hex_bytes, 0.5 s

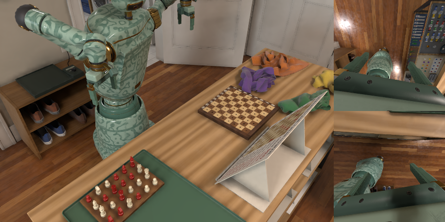R -265 646 894, 0 100 0, -47 0 -88, 110. L 96 683 1648, 0 100 -1, 56 -1 -83, 110. Base. Camera 1630, -2 64 77, 100 3 0

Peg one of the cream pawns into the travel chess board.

8017FA802800800800000800800800800800800000AB183B7F7
